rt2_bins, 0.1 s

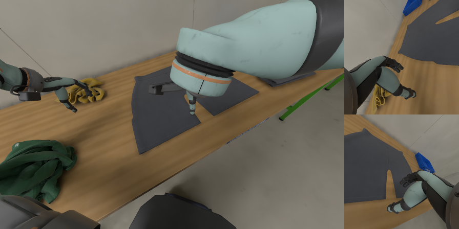R 452 56 177, 0 -1 -100, 100 7 0, 62, tips 13 2 105, 18 76 106, 3 77 105. L 379 431 168, -1 0 -100, -100 -5 1, 62, tips 13 -2 105, 18 -76 106, 4 -77 105. Base. Head 18 38. Camera 216 28 432, 55 24 -80, 30 -95 -8

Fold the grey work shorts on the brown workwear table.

0 123 139 126 128 128 137 95 128 138 128 128 121 128 128 123 128 145 128 126 127 129 134 96 128 118 128 128 136 128 128 133 128 128 128 128 128 128
